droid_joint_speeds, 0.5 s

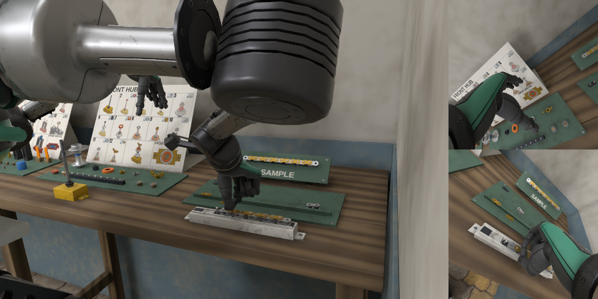R joints 31 89 -55 129 35 -46 63, 405 -309 39, 0 0 -100, 100 0 0, 0, tips 17 39 105, 19 52 107, 7 44 66, -9 41 58, -21 40 53. L joints 58 3 -34 88 12 -100 34, 589 24 223, 0 0 -100, -100 0 0, 96, tips 15 12 123, 21 -106 124, 4 -106 125, -13 -107 122, -28 -104 102. Torso joints 284. Base. Camera -210 -598 370, 86 43 -28, 43 -90 -6

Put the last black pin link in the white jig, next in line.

[0.16, -0.48, 0.08, -0.26, 0.09, -0.30, -0.28, 0.92, 0.000, -0.008, 0.002, -0.001, 0.011, 0.001, 0.000, -0.003, 0.009, 0.000, 0.000, 0.006, 0.000, 0.000, 0.005, 0.00, 0.00, 0.00, 0.00, 0.00, 0.00, 0.00, 0.00, 0.000, 0.000, 0.000, 0.000, 0.000, 0.000, 0.000, 0.000, 0.000, 0.000, 0.000, 0.000, 0.000, 0.000, 0.000, 0.000, 0.000, 0.000, 0.000]
